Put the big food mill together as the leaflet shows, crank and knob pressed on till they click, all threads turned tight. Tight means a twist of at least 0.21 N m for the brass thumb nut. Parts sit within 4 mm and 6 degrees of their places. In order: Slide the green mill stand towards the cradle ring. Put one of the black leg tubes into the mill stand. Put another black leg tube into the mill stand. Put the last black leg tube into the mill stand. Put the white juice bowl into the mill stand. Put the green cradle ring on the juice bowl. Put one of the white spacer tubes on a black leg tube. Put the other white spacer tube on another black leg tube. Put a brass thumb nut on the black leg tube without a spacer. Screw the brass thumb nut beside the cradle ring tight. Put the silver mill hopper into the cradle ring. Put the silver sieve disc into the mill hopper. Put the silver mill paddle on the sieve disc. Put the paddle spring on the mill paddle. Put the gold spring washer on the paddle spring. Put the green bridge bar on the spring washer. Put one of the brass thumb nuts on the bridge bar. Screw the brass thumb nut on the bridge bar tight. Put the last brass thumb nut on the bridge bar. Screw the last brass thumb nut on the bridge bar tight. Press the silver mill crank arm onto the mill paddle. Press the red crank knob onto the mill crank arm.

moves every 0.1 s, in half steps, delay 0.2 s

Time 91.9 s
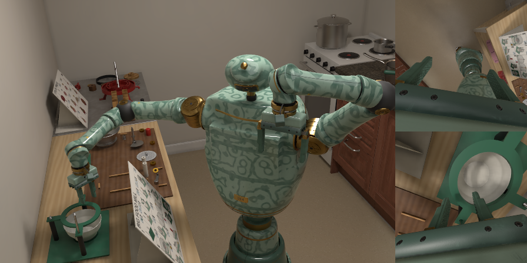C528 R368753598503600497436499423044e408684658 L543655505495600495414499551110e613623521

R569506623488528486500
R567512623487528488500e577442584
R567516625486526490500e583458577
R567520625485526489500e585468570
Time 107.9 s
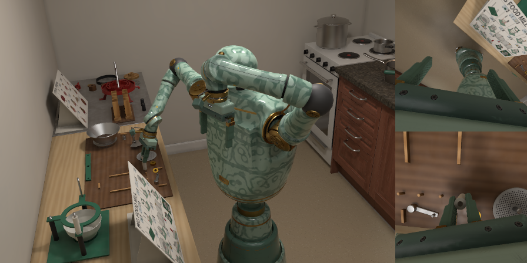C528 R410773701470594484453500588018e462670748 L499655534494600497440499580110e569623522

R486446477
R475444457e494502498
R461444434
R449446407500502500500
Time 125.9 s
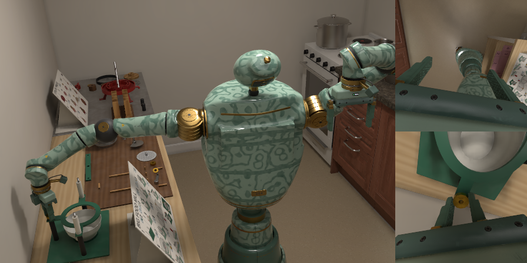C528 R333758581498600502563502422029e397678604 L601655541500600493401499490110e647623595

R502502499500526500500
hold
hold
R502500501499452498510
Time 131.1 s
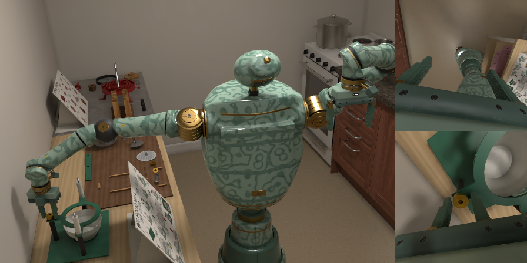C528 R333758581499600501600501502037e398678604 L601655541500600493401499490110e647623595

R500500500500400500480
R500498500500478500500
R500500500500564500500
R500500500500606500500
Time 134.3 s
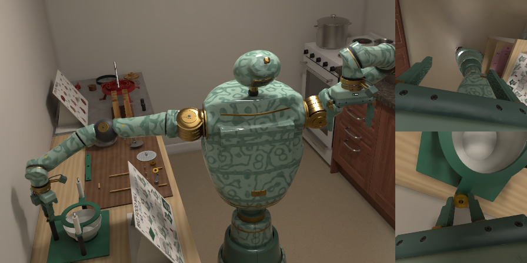C528 R333758581498600501567502425027e397678604 L601655541500600493401499490110e647623595

R504500501500528500500
hold
hold
R504498501500452500510
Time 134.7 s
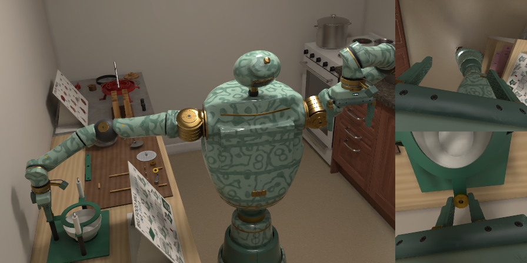C528 R333758581498600501531502405027e397678604 L601655541500600493401499490110e647623595

R504498501500404500500
R502498501500384500500
R500500500500384500500
R498502499500386500500
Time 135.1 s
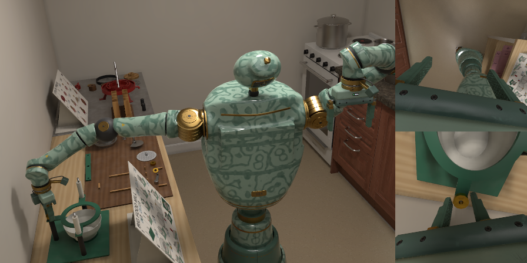C528 R333758581498600501568502427037e397678605 L601655541500600493401499490110e647623595

R500500500502386501500
R500498500502386501500
R499498502500386500500e498504506
R500500500500386500500
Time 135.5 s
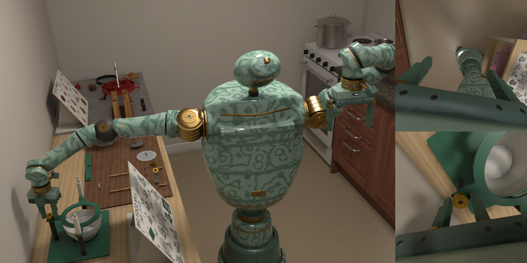C528 R333758581498600502600501502037e398678604 L601655541500600493401499490110e647623595

R500500500500400500480
R500500500500478500500
R500500500500564500500
R500500500500606500500
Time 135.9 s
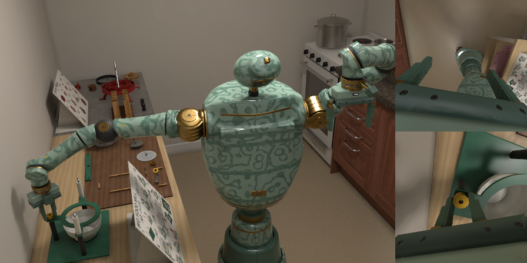C528 R333758581499600501574500568029e397679605 L601655541500600493401499490110e647623595

R500500500500614500500
R502500501500616500500
R502500501500614500500e498502506
R502500501500614500500
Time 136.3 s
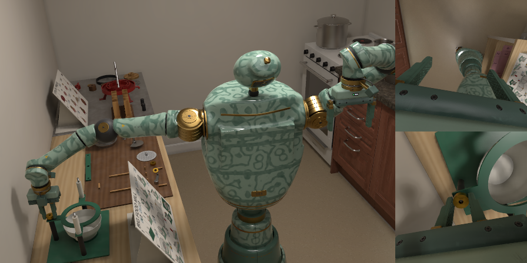C528 R333758581498600501600502500029e397678604 L601655541500600493401499490110e647623595

R502500501500616500500
R502500501500616500500
R502500501500600500510
R502500501500522500508
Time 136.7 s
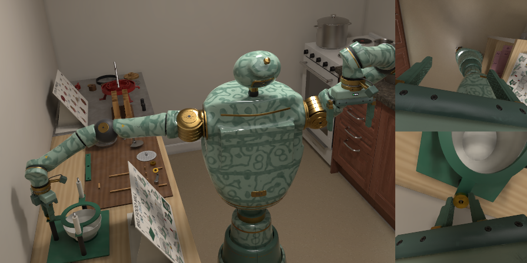C528 R333758581499600501574502433029e398679604 L601655541500600493401499490110e647623595

R502500501500436500500
R502500501500392500500
R502500501500384500500
R502500501500382500500e498502508
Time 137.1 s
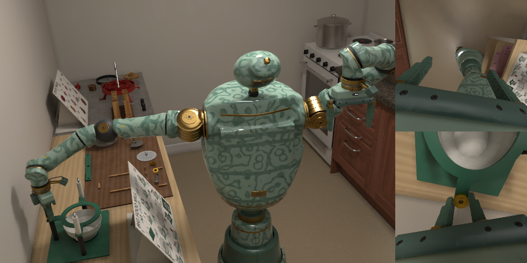C528 R333758581499600501567502426029e398678603 L601655541500600493401499490110e647623595

R500498500500384500500
R500498500500386500500
R499500502500386500500
R499500502500386500500
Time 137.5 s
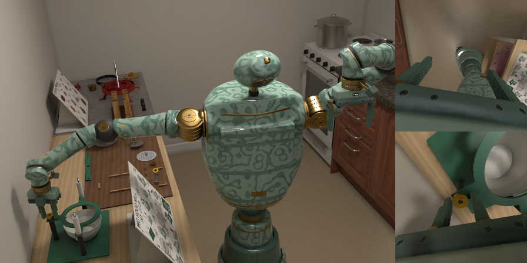C528 R333758581499600501600501502037e398679604 L601655541500600493401499490110e647623595

R500498500500400500480
R500498500500478500500
R500500500500562500500
R500500500500606500500e498500506
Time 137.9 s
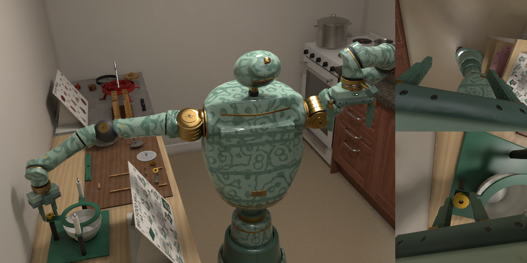C528 R333758581499600501574500567029e398679604 L601655541500600493401499490110e647623595

R500500500500614500500
R502500501500614500500
R502500501500614500500
R502500501500616500500
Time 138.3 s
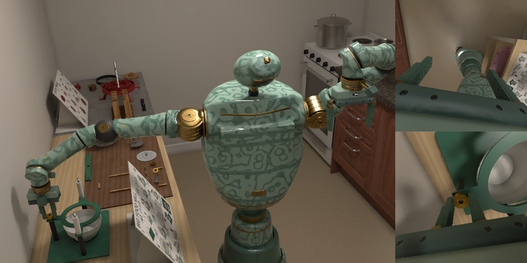C528 R333758581499600501600501500028e398679604 L601655541500600493401499490110e647623595

R502500501500616500500
R502500501500616500500
R502500501500598500510e499504502 Le500498500
R502500501500520500509
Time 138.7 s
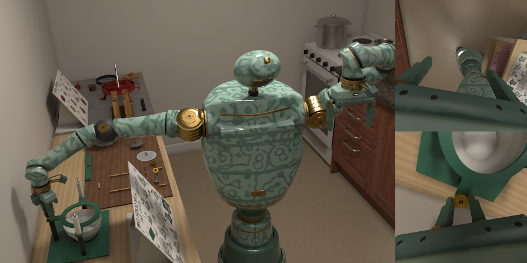C528 R333758581499600501566502425028e397678604 L601655541500600493401499490110e647623595

R500500500500438500500
R499500502500394500500
R500498500500386500500
R500498500500386500500
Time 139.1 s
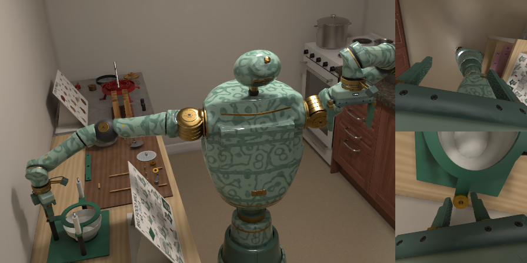C528 R333758581499600501568502427037e398679604 L601655541500600493401499490110e647623595

R502498501500386500500
R502500501500384500500
R499500502500384500500e498504506
R500500500500386500500
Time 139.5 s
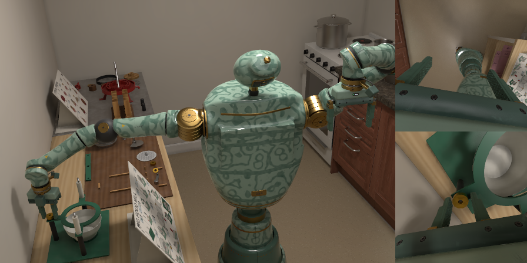C528 R333758581499600501600501502037e398678604 L601655541500600493401499490110e647623595

R500500500500402500480
R500498500500478500500
R500498500499562502500
R500498500499606502500
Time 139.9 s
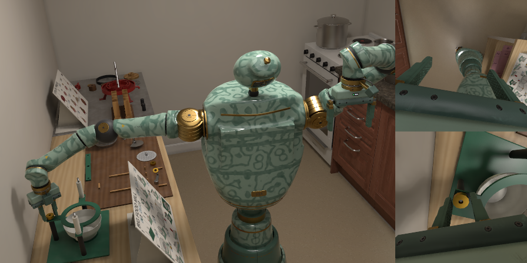C528 R333758581499600501576500565036e398679604 L601655541500600493401499490110e647623595

R499498502500614500500
R499498502500616500500
R501500502500616500500
R502500501500616500500e501504504 Le500498500
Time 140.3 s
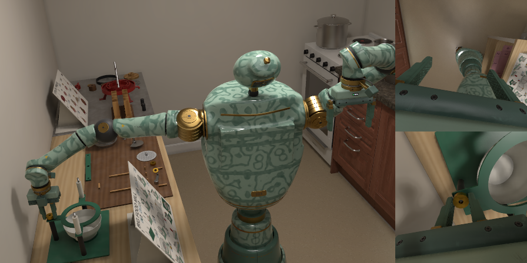C528 R333758581499600501599501511029e397679604 L601655541500600493401499490110e647623595

R502500501500616500500
R502500501500614500500
R502500501500598500510
R502500501500522500508
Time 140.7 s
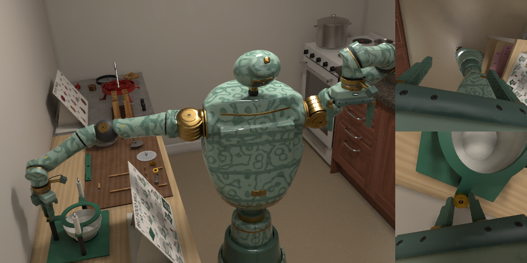C528 R333759581498600501566502425029e397679604 L601655541500600493401499490110e647623595

R502498501500438500500
R501498502500394500500
R500500500500386500500
R500500500500386500500
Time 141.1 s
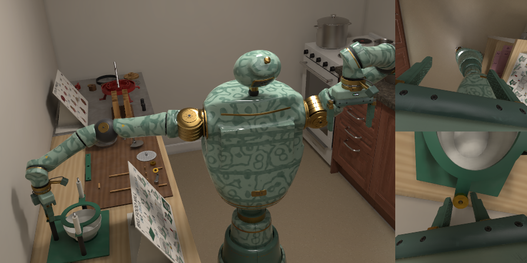C528 R333758581498600501568502427037e398678604 L601655541500600493401499490110e647623595

R500498500500384500500
R500498500500384500500e498504506
R500500500500384500500
R500500500500386500500
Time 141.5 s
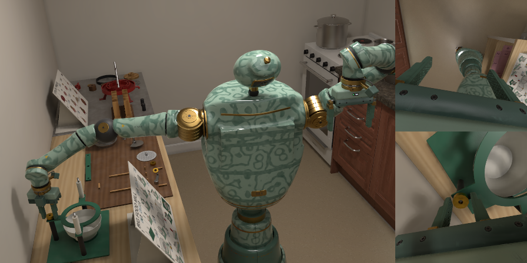C528 R333758581499600501600501502037e398678604 L601655541500600493401499490110e647623595

R500498500500402500480
R502500501500478500500
R499500502500562500500
R499500502500606500500
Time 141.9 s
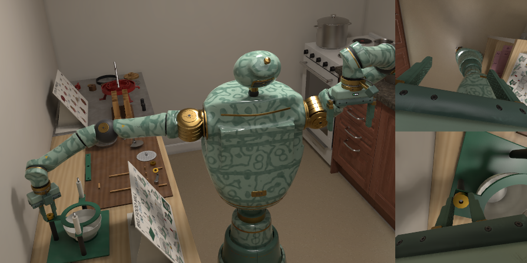C528 R333758581499600501576500565028e398679604 L601655541500600493401499490110e647623595

R499500502500616500500
R500500500502616501500
R502500501502614501500e501502504 Le500498500
R502500501500616500500
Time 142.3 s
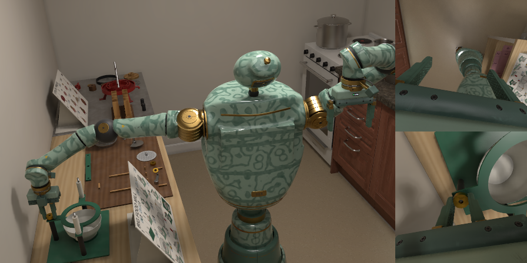C528 R333758581499600501600501500027e398679604 L601655541500600493401499490110e647623595

R502500501500616500500
R502500501500614500500
R502500501500606500500
R502500501500568500500
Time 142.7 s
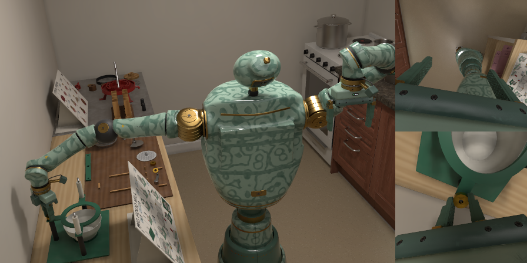C528 R333758581499600501567502425027e397679604 L601655541500600493401499490110e647623595

R504500501500526500500
hold
R504500501500500500500
hold
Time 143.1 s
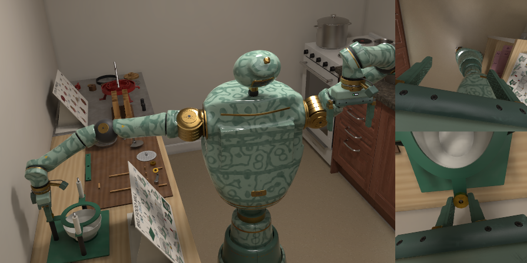C528 R333758581499600501531502405027e398679603 L601655541500600493401499490110e647623595

R504500501500492500510
R504500501500452500500
R502500501500410500500
R500498500500390500500
R500500500500386500500
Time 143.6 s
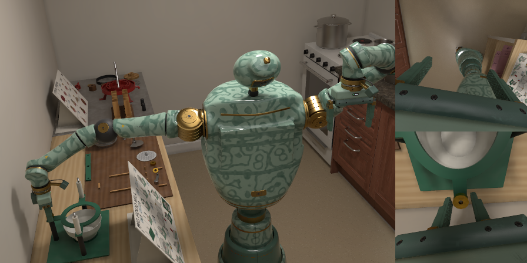C528 R333759581499600501544502410037e398678604 L601655541500600493401499490110e647623595

R500500500500384500500e498504506
R500498500500386500500
R500498500500386500500
R499500502500386500500
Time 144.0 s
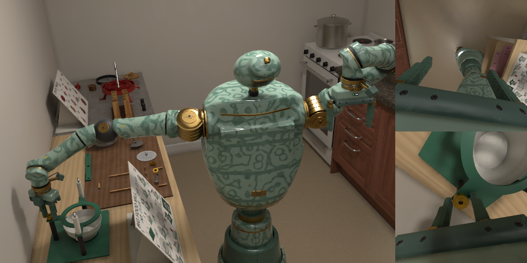C528 R333759581499600501596502471037e398679604 L601655541500600493401499490110e647623595

R500500500500384500500
R500500500500400500480
R500500500500478500500
R500500500500564500500
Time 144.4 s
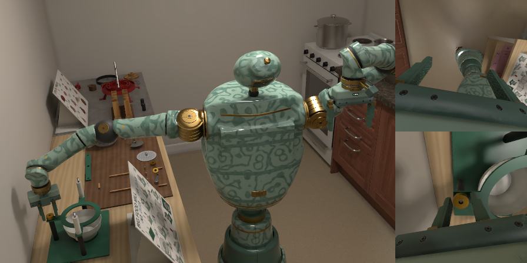C528 R333759581499600501591500542037e398679604 L601655541500600493401499490110e647623595

R500500500500606500500e498500508
R500500500500614500500
R500500500500616500500
R502500501500616500500
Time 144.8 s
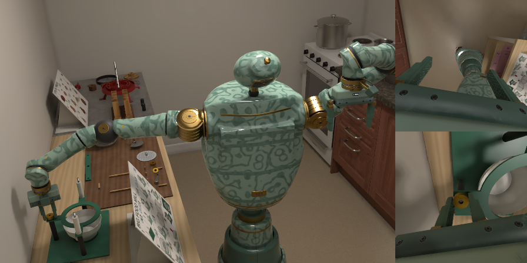C528 R333759581499600501595501531029e398679604 L601655541500600493401499490110e647623595

R502500501500614500500
R502500501500614500500
R502500501500614500500
R502500501500600500510
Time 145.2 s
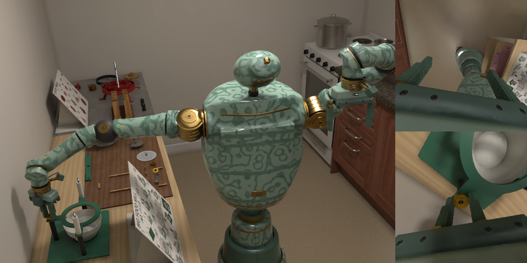C528 R333759581499600501586502450029e398679604 L601655541500600493401499490110e647623595

R502500501500522500508
R502500501500438500500e500504506 Le500498500
R500498500502394501500
R500498500500386500500
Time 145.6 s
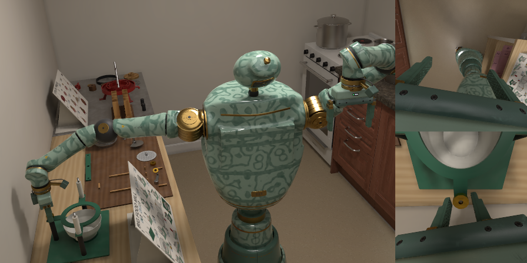C528 R333759581499600501545501411039e398678603 L601655541500600493401499490110e647623595

R499500502500384500500
R499500502500384500500
R500498500500386500500
R500498500500386500500
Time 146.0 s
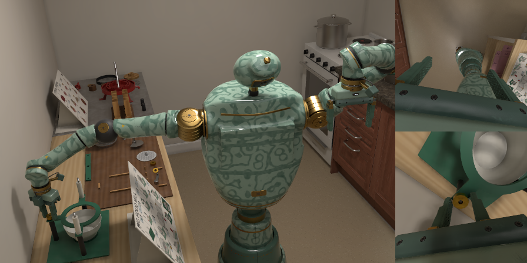C528 R333759581499600501596501471037e398679604 L601655541500600493401499490110e647623595

R500500500500384500500
R500500500500400500480e500502508
R500500500499478502500
R500500500500562500500
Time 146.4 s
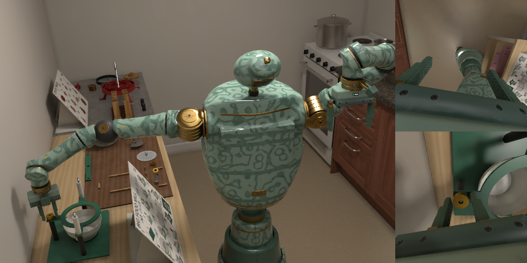C528 R333759581499600501586500552037e398679603 L601655541500600493401499490110e647623595

R500500500500606500500
R500500500500616500500
R502500501500616500500
R502500501500616500500
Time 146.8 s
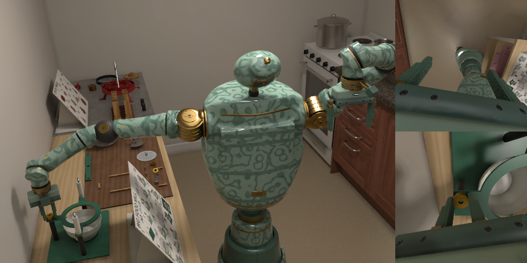C528 R333759581499600501595501531028e398679604 L601655541500600493401499490110e647623595

R502500501500614500500
R502500501500614500500
R502500501500616500500e499504504 Le500498500
R502500501500600500510
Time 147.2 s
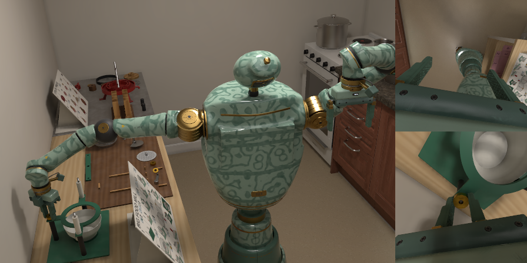C528 R333759581498600501591502459028e398678603 L601655541500600493401499490110e647623595

R502498501500522500500
R500498500500436500500
R500498500500394500500
R500500500500386500500
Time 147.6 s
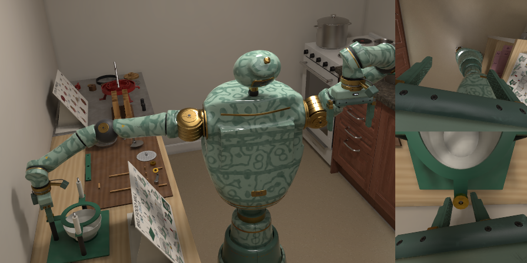C528 R333759581499600502545502411037e397679604 L601655541500600493401499490110e647623595

R499500502500386500500
R500500500500386500500
R500498500500386500500
R500498500500384500500
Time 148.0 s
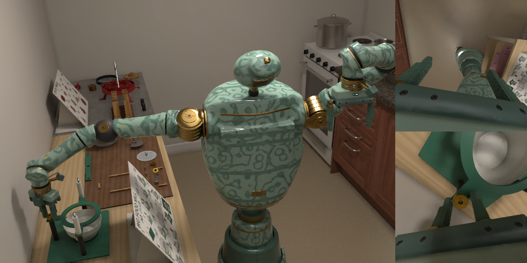C528 R333759581499600501596502471037e398679604 L601655541500600493401499490110e647623595

R499498502500384500500e501506504 Le500498500
R499500502500400500480
R500500500500480500500
R500500500500564500500
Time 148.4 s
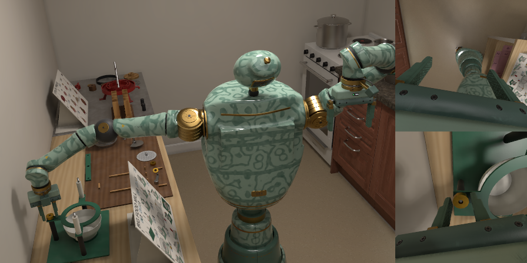C528 R333759581499600501590501543037e398679604 L601655541500600493401499490110e647622595

R500500500500606500500
R500500500500614500500
R502500501500614500500
R502500501500616500500
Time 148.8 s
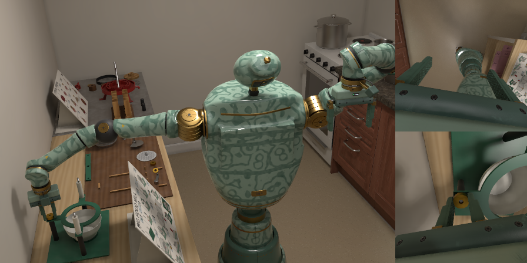C528 R333759581499600501595501531027e397679604 L601655541500600493401499490110e647622595

R502500501500614500500
R502500501500614500500e499504502 Le500500500
R502500501500616500500
R502500501500600500510
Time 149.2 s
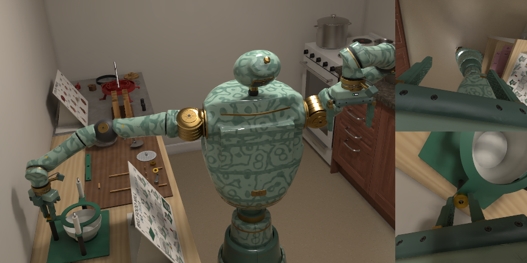C528 R333759581499600501587502450027e397678603 L601655541500600493401499490110e647622595

R502500501500522500500
R500500500500438500500
R500500500500394500500
R500500500500384500500
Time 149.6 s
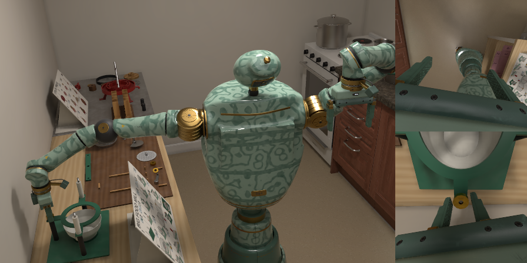C528 R333759581499600501546502411037e398679604 L601655541500600493401499490110e647622595

R500500500500386500500
R499498502500386500500
R500498500500386500500e498504508
R500498500500384500500
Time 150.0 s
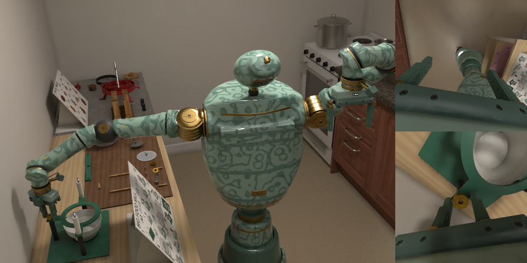C528 R333759581499600501596502471037e398679603 L601655541500600493401499490110e647622595

R500500500500386500500
R499500502500400500480
R502500501500478500500
R500498500500562500500
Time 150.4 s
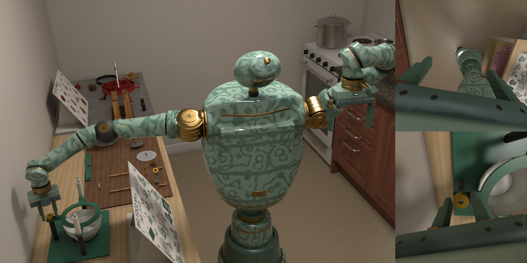C528 R333759581499600501586500551037e398679604 L601655541500600493401499490110e647623595

R500498500500606500500
R500498500500616500500
R502498501500616500500
R502498501500614500500e500502506 Le500498500
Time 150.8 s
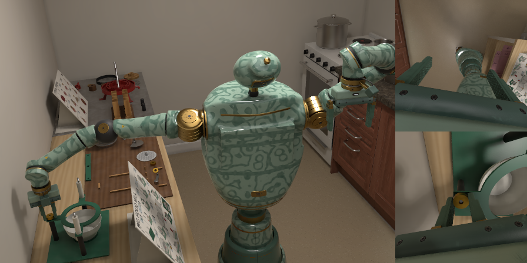C528 R333759581499600501591501541028e398679603 L601655541500600493401499490110e647623595

R502498501500616500500
R502498501500616500500
R502500501500614500500
R502500501500608500500
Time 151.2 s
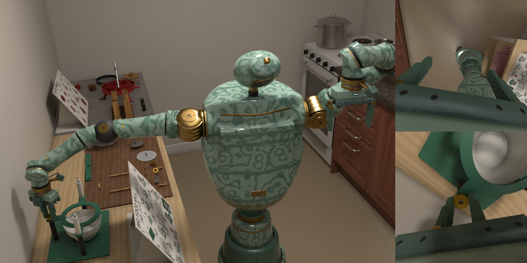C528 R333759581499600501586502450028e398679604 L601655541500600493401499490110e647623595

R502500501500568500500
R502498501500526500500
hold
hold
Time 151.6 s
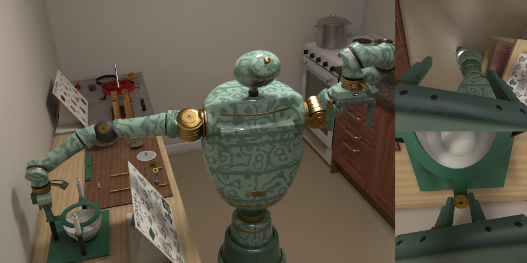C528 R333759581499600501533502406028e398679603 L601655541500600493401499490110e647623595

R502498501500452500510
R502498501500404500509
R502498501500384500500
R500500500500384500500
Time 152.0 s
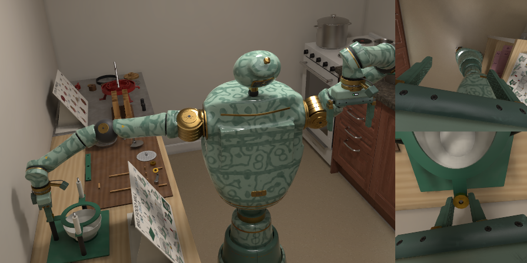C528 R333759581499600501542502409039e398679603 L601655541500600493401499490110e647623595

R500500500500384500500
R500500500500384500500e498504506
R499500502500384500500
R500500500500384500500
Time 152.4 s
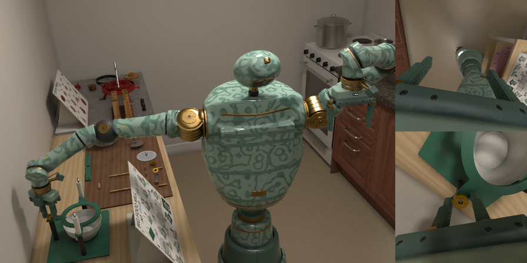C528 R333759581499600501596501472037e398679603 L601655541500600493401499490110e647623595

R500498500500384500500
R500498500500396500480
R500500500500466500500
R500500500499546502500
